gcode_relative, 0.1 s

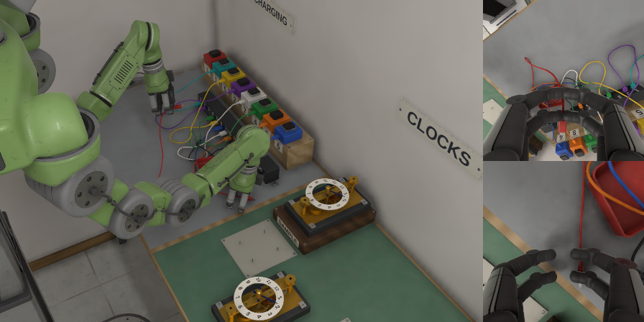R 535 38 814, -12 12 -99, 70 72 0, 18, tips 18 -17 131, 18 17 130, -18 16 130, -18 -18 130. L 444 315 1006, 12 -7 -99, 49 87 0, 0, tips 19 4 131, 18 -4 131, -18 -7 130, -18 7 130. Base. Camera 24 -906 1966, 36 64 -68, 87 -49 -1

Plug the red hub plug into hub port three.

T1 G91 G1 X0.7 Y2.5 Z3.9 A0.0 B0.0 C0.0 S18.3
